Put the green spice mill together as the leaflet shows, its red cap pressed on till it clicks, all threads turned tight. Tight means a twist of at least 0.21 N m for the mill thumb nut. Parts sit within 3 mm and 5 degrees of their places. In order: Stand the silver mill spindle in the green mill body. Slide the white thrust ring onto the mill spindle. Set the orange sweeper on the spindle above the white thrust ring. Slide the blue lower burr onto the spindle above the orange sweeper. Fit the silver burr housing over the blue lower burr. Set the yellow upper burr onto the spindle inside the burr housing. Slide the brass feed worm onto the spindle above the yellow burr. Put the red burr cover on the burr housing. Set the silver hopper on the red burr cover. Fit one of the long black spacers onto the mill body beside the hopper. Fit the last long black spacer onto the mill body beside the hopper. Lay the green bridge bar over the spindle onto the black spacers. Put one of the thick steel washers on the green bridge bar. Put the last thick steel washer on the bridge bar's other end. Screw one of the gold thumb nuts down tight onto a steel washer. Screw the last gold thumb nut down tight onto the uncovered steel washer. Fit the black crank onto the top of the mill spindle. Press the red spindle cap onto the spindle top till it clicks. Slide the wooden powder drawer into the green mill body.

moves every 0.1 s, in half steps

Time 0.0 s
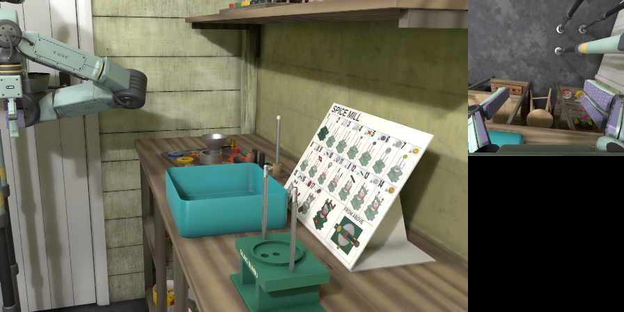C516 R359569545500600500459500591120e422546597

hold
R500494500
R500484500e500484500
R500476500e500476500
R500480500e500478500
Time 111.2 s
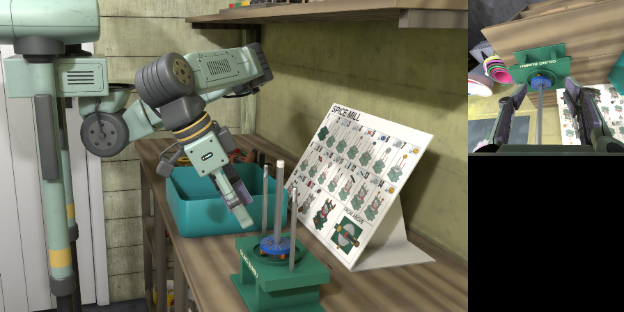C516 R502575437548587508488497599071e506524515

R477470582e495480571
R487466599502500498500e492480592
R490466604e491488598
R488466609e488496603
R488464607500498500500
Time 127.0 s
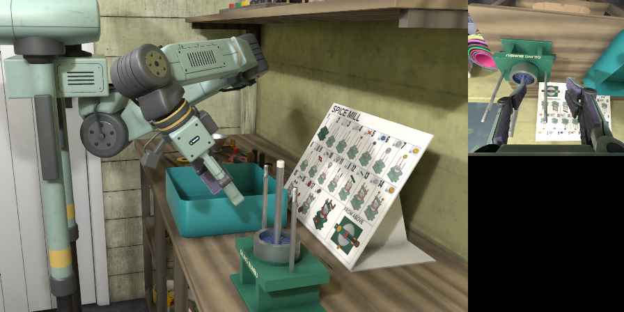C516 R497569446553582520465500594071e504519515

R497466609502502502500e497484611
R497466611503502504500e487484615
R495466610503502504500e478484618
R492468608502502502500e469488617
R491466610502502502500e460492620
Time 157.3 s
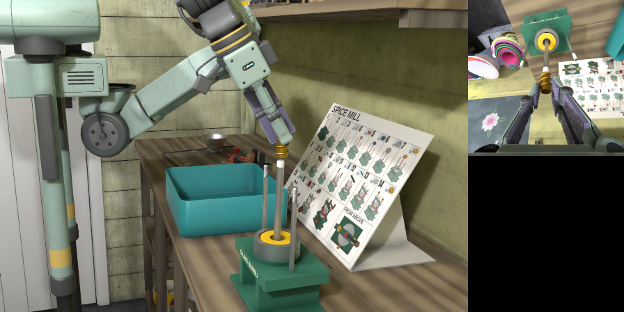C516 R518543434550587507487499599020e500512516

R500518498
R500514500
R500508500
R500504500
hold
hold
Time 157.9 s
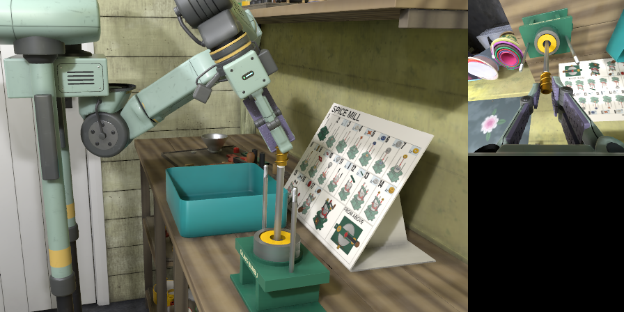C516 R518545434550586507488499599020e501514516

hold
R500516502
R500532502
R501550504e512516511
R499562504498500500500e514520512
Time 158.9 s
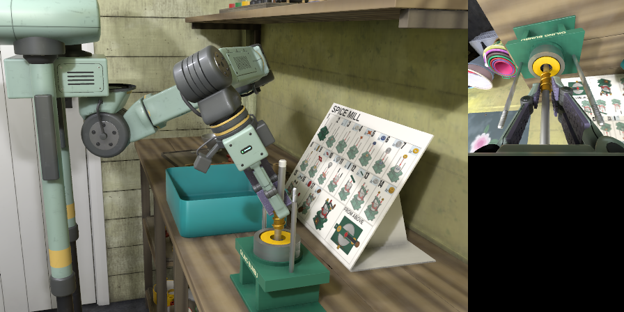C516 R518575434550586506487500599020e507525519

R498540500
R500524500
R500514500
R500508500
R500504500500500500512
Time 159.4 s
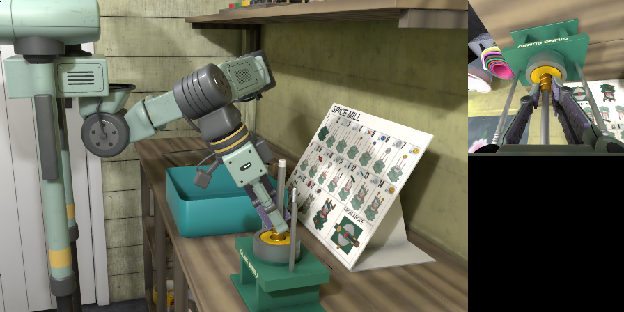C516 R518580435550587506487500599020e508528519

R500502500
hold
hold
hold
hold
R490484499
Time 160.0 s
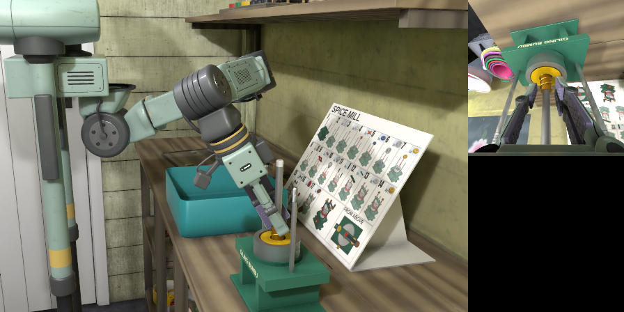C516 R518580435550587506487500599033e508528519

R475468497
R451460493
R434462493e485472478
R432472505500502502500e487474490
R441482524500504502509
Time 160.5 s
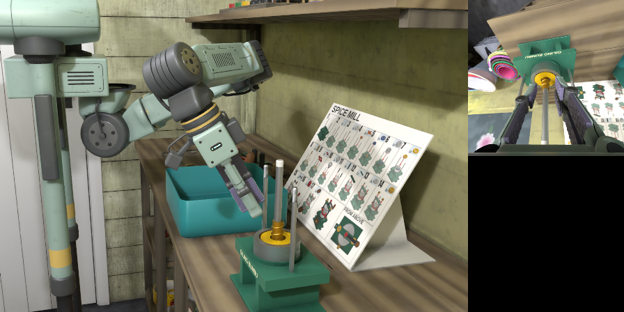C516 R505571434550587506488500599033e506522516

R465492557501508504500
R485494587501514506500
R496496605501516508500
R499496613501516510500e499526629
R499496611501516510500e491534630
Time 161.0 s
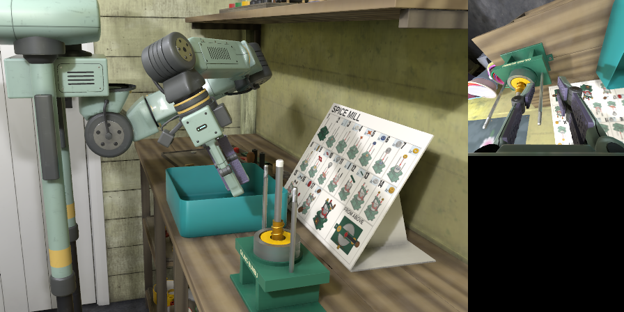C516 R500569456546589500500500600042e506526539

R499496613501516508500e472524639
R500498617501518508500e453520646
R500498617503518508500e437518646
R497498615503518510500e422522642
R497500611503516510500e407522636
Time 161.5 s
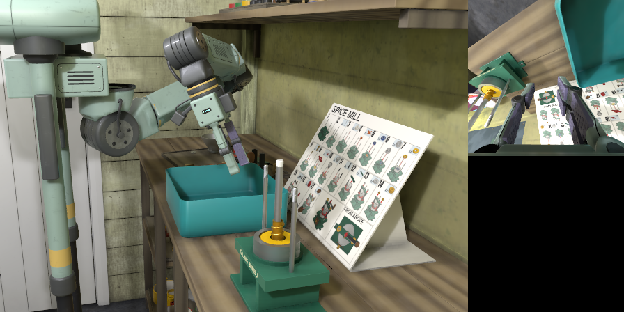C516 R500569485539592493516500599042e494532576

R499502613503516508500e394530629
R499504613503516508500e387538616
R497506611503516508500e378538599
R497508615503516508500e378552585
R497510611503518508500e380554569
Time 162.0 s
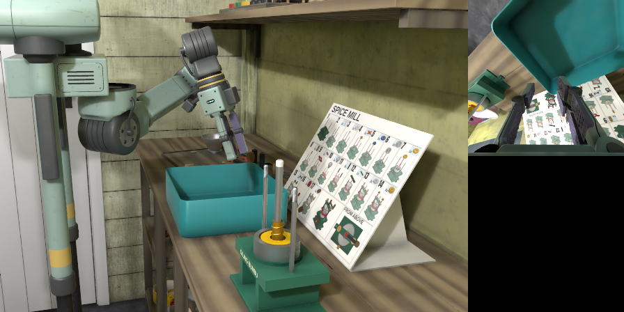C516 R499570515531594489531500595042e464543605

R499514613503518508500e372542554
R499514613505516507500e373532543
R497516611505516507500e380522526
R497518611505518507500e383512516
R497520611505518505500e398518508
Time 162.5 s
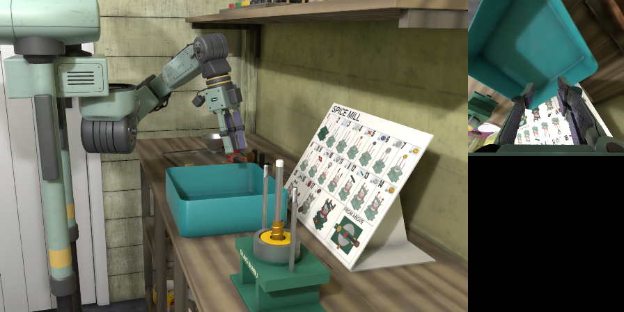C516 R499574545523596487546501589042e431552615

R499518609505516505500e413510502
R499520611505516505500e421502497
R497520613507516507500e426482492
R497522611507518507500e444486491
R499520609507518505500e454480490
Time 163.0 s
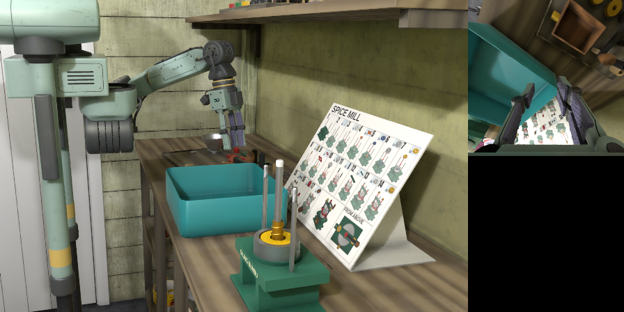C516 R498579574516598487559501581042e411552614

R499520611507516505500e467488492
R499520611507516505500e477484493
R499522611507518505500e487480494
R499520611509518505500e492488497
R499522613509516505500e504502501
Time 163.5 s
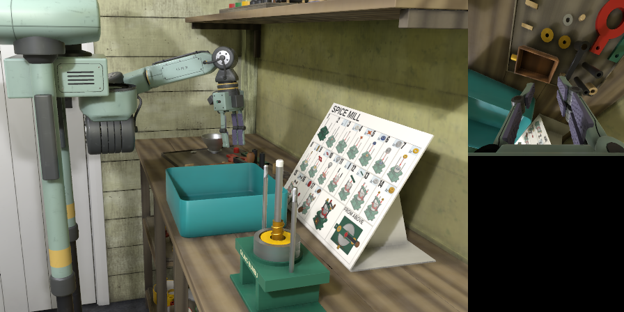C516 R497585603509599489571501570042e405549613

R499524613509516505500e513510504
R501524611509518505500e514492502
R500522607509518505500e518472500
R501520611509518505500e527482502
R501522613508516503500e531500506
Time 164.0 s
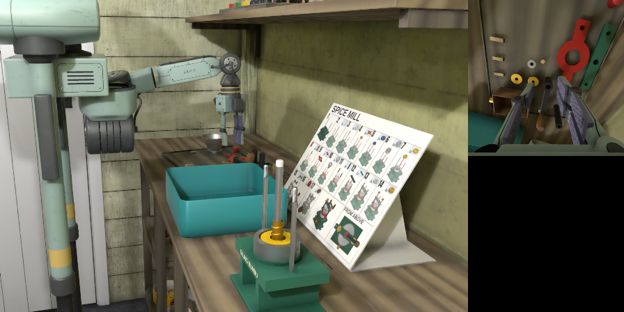C516 R496591633503600494581501558042e409547613

R503524609508516503500e533506506
R502522607508516503500e541506507
R503518594508516503500e543506506
R502516572508512503500e533504504
R503514550506508501500e525504503
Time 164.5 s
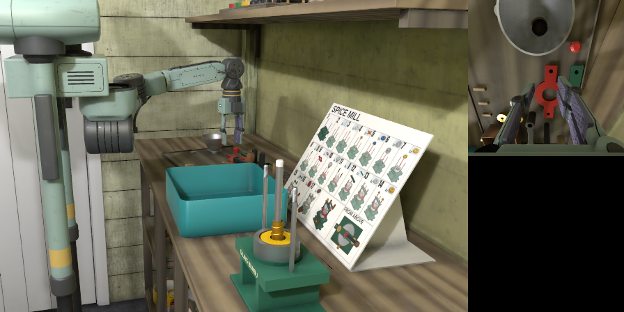C516 R496596659500600498588501547042e418549615

R506512527
R506512511502502500500
R504508503
R502504502
R500502500
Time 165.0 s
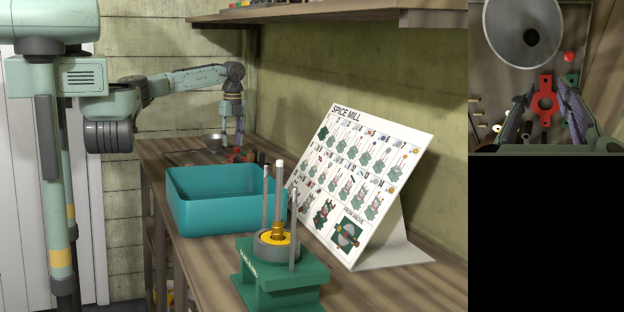C516 R496599663500600500589500545042e421551615

hold
hold
hold
hold
R500516500
R500532500
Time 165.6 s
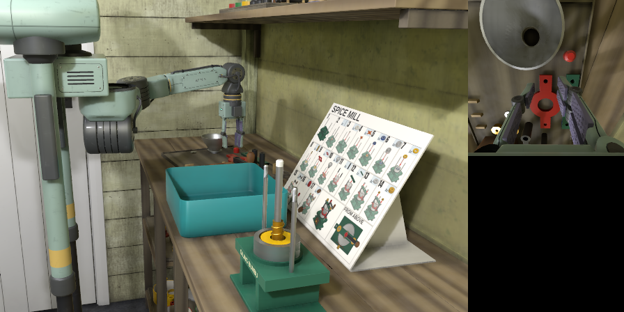C516 R496601663500600500589500545042e420551615

R500542500
R500538500
R500528498
R500520500
R500510500
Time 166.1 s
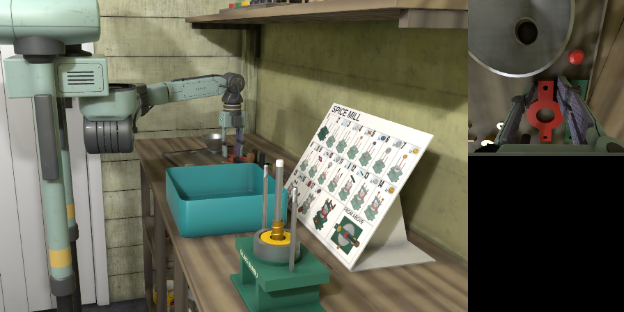C516 R496609663500600500589500545042e419556616

R500506500
hold
hold
R500500500500500500475
hold
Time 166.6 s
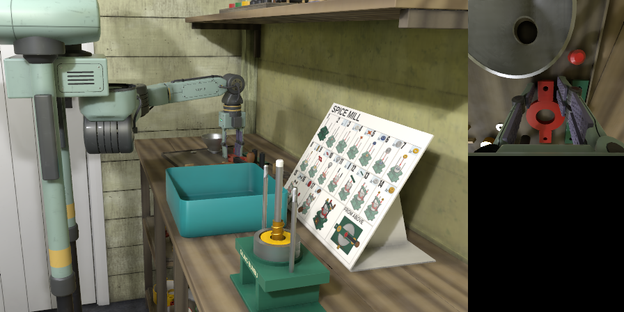C516 R496609662500600500589500545038e419557616

hold
hold
hold
hold
hold
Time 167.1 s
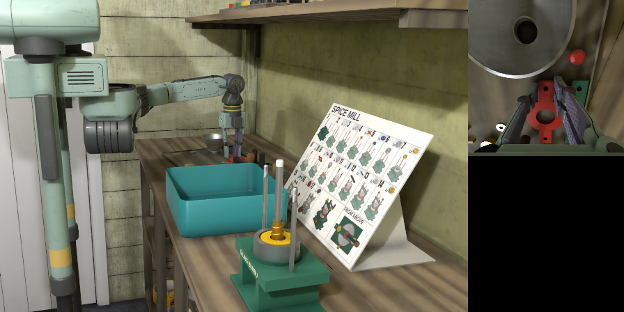C516 R496609662500600500589500545028e419557616

hold
hold
hold
R500480500e500482498
R500456500
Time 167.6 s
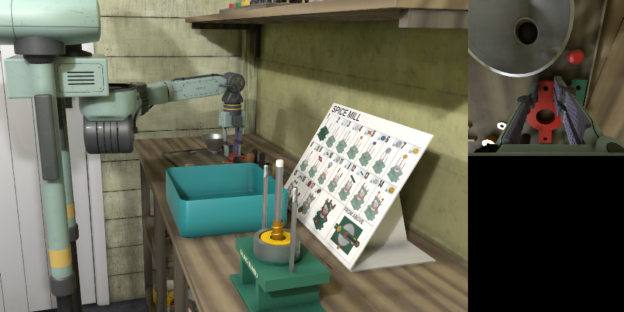C516 R496607662500600500589500545028e419555616

R500424500
R500406498
R500410488e503452492
R500428472
R500454441500502500500
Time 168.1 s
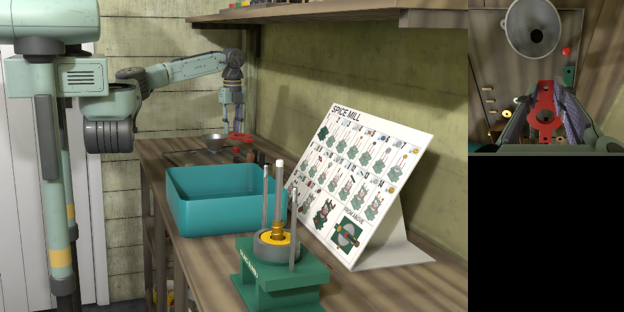C516 R496586658500600500589500545028e420545614

R498474413e463486495
R498484395498502500500e459488493
R499486389498502500500e465488493
R501488387498502500500e471492494
R501490385496502501500e479492495
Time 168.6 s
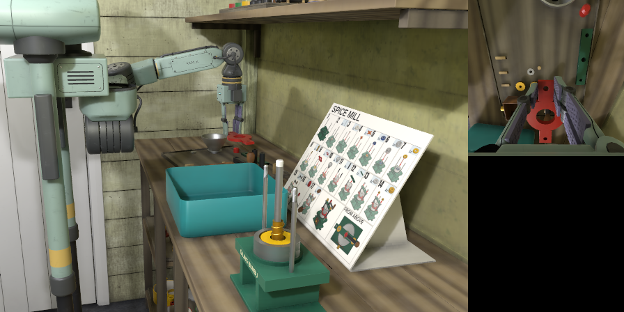C516 R496582630500600501590499543028e410541612

R501490385496504501500e483490494
R502490383e493488495
R504490382498502500500e499486496
R505490386498502500500e506484497
R505490386e514484498
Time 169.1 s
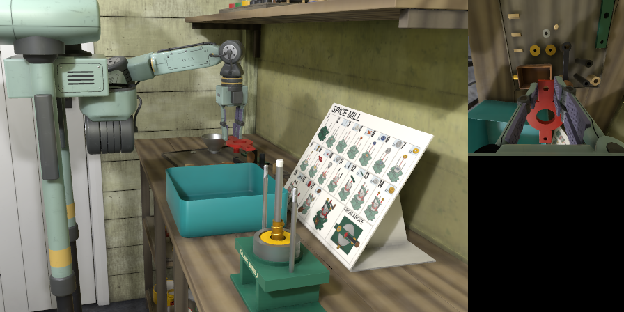C516 R496580600500600501591500541028e408537611

R507490384496502501500e522482499
R507488386e530478498
R509488384498504500500e538472497
R509486384e544468494
R509484384e551464491
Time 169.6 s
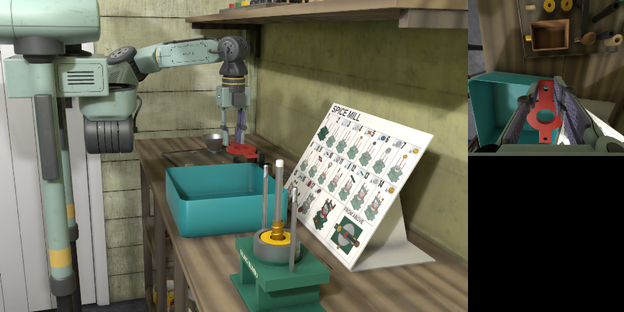C516 R498576570500600501592500539028e417530610

R511480384496502499500e559464488
R511476386e574480492
R513474385498502500500e588486492
R513472387498504500500e601492486
R513468389e602490478
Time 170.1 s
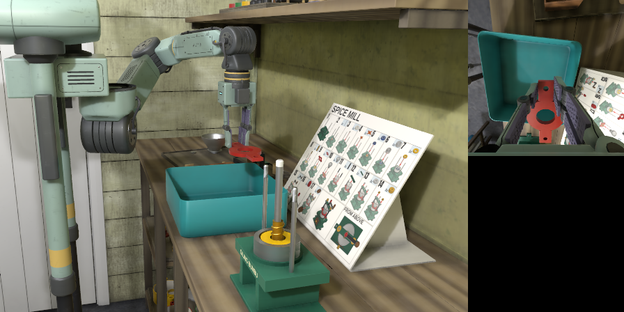C516 R501570541500600501593500536028e437524606

R513464389e607492471
R514462391498502500500e610490461
R514460393498504500500e613496452
R514458395e601486442
R514456393498502498500e600488432
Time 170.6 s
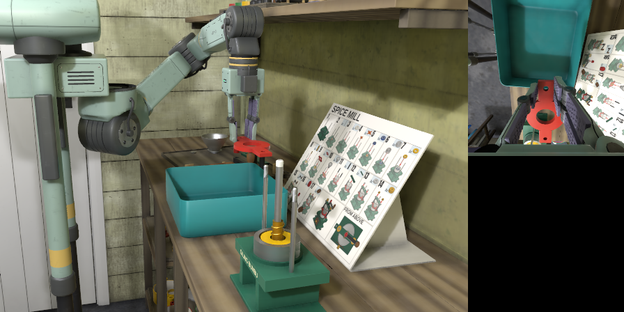C516 R504559512500600501594500535028e466520594

R514458397e589484425
R516460397498502500500e588492418
R516458395498504500500e580488408
R518460393e578496403
R518466395e561488401
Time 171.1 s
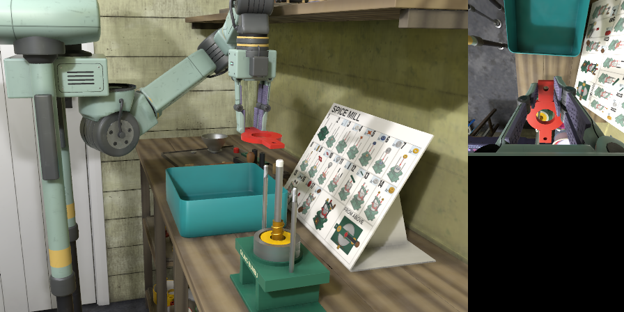C516 R508549484499600500594501533028e489517571

R518474395500502498500e549484399
R519480388498504498500e552500392
R521488388498504498500e546506391
R522496396e529500399
R521498400498502498500e517494405
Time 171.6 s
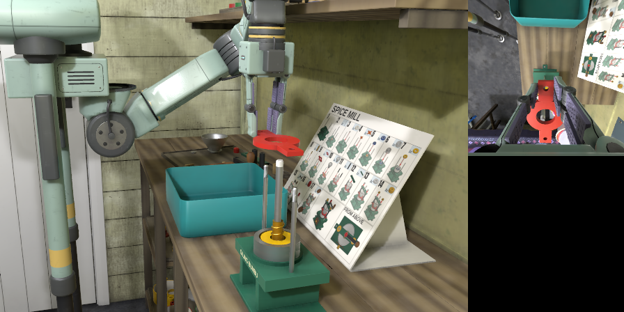C516 R513545456499600501595501531028e501516542

R516504423e511498430
R511508448e506502455
R506510473e503504477
R503510490e503504496
R502508500e503504504
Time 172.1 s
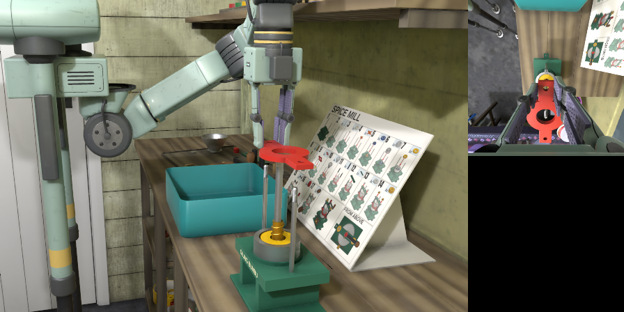C516 R515547446500600500595500530028e502516530

R502506502e501502504
hold
R500500500
hold
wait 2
R497508506504500497500
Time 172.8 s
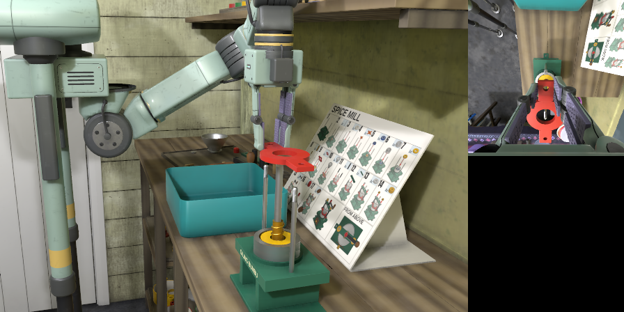C516 R515548446500600500595500530028e503516531

R492518513507500493500
R492524517509500493500
R494524515507500493500
R495522511505500495500
R497520504
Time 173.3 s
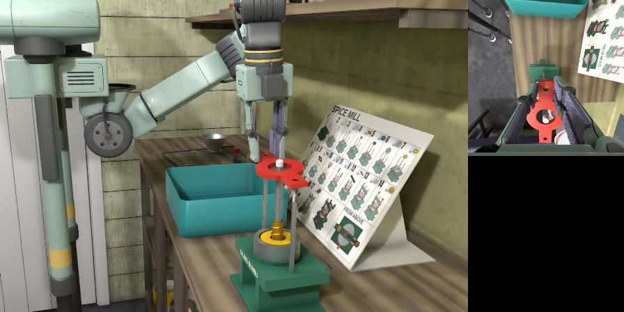C516 R514554450506600507595492530028e502516532

R500518502
R502518502
R502516502
R500512502
R500508500
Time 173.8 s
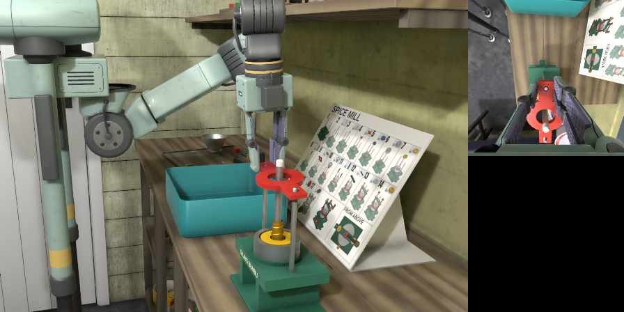C516 R514558450506600506595493530028e504518533

hold
hold
R500500500
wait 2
R500502498
R499508496500500500500e500496498
R500512498
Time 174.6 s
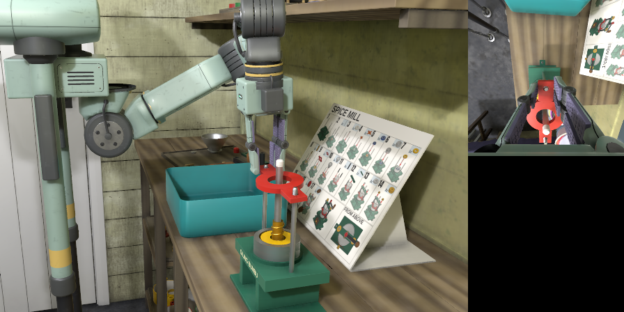C516 R514560449506600507595493530028e504519533

R500514500
R500516500
R500514500
hold
hold
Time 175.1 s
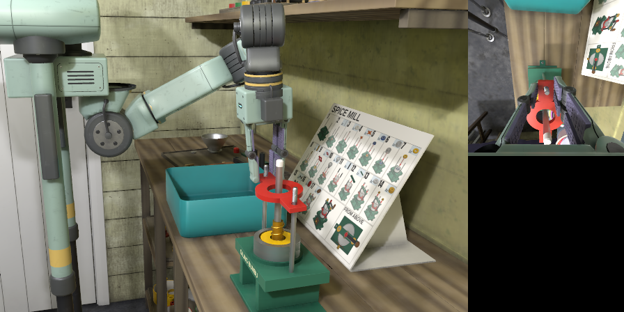C516 R514563449506600507595493530028e504520534

hold
R500512500496500503500
R502524502493500505500
R502536502491500507500
R502542502491500507500e509528523
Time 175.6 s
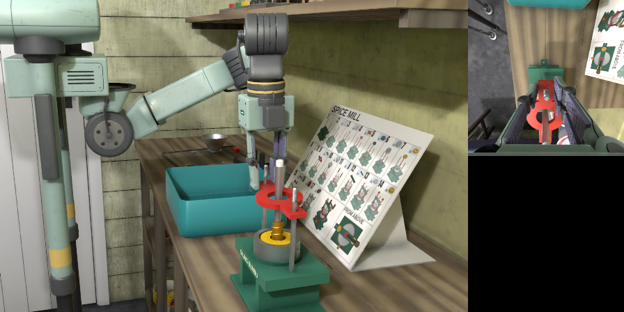C516 R514568450502600503595497530028e506524536

R500548502
R500550502
R500546500498500500500
R500538500
R500528500
